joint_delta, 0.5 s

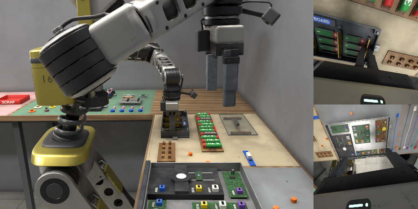R joints 141 81 -111 109 -72 115 -150, 330 -399 315, 0 0 -100, 0 -100 0, 110. L joints 77 50 -101 130 70 -80 76, 305 161 33, 0 0 -100, -12 -99 0, 10. Torso joints 376. Base. Camera 177 -937 449, 6 96 -27, 100 -7 -3

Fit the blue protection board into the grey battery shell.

R500500500500500500500500 L545482545501575458500501 B500500500
